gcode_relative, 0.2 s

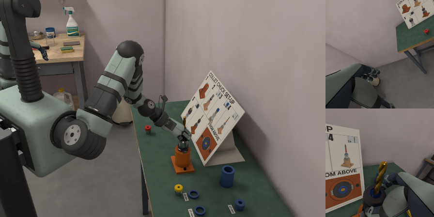R 507 -261 166, 57 -3 -82, -6 -100 0, 43, tips 11 11 104, 19 67 106, 5 67 105, -9 36 47. L 303 421 372, 0 0 -100, -100 0 0, 81, tips 13 10 103, 18 -89 104, 3 -89 105, -11 -90 102. Base. Camera -332 -832 895, 67 54 -51, 63 -77 1

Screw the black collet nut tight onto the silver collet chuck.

T1 G91 G1 X-0.4 Y1.0 Z-0.3 A-0.2 B-0.4 C-19.9 S28.3
T2 G91 G1 X0.2 Y0.5 Z-0.2
